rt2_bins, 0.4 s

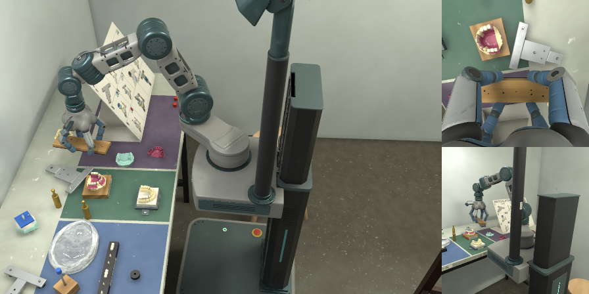R 551 34 112, 0 0 -100, 64 -77 0, 72, tips 0 -45 156, 44 0 157, 0 46 157, -46 0 157. Base. Camera -8 1115 1221, 6 -71 -70, -99 -10 2

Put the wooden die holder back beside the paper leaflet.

0 128 128 128 128 128 128 164 128 128 128 128 128 128 128 128 128 128 128 128 143 128 128
